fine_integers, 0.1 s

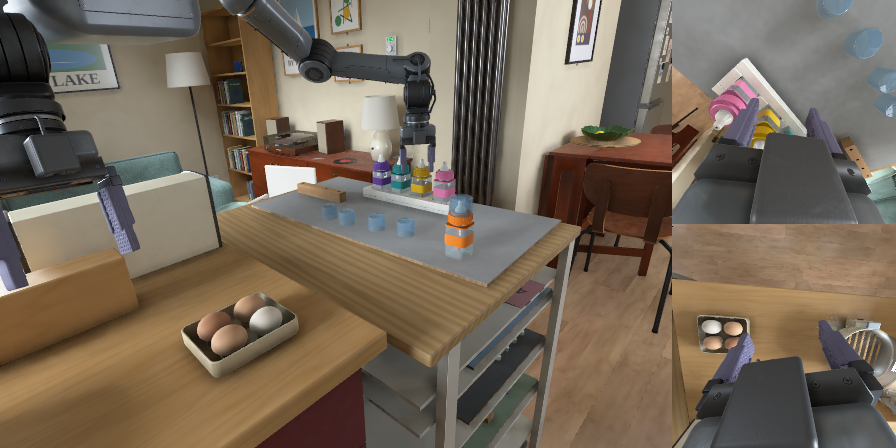R 385 -342 279, 33 -9 -94, -2 -100 9, 94. L 392 569 152, 0 0 -100, -87 -50 0, 69. Base. Camera 805 -491 436, -52 77 -37, 84 53 -7
38548,-34180,27907,30048,-12,5117,9400,39209,56906,15199,-27151,15774,29,6860,0,0,0

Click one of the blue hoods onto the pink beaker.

38545,-34170,27893,30054,-12,5120,9400,39956,53453,13500,-30126,8870,34,6859,3,-1,0
